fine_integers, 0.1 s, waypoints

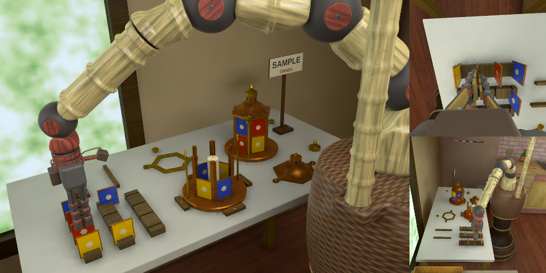R 432 636 852, 1 0 -100, 100 -2 1, 3. Base. Camera -402 743 1444, 78 -45 -43, -52 -86 -5
43175,63560,85246,22431,21903,27,302,0,0,0

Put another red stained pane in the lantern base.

43150,63600,85307,22331,22004,54,0,-32,-45,-8
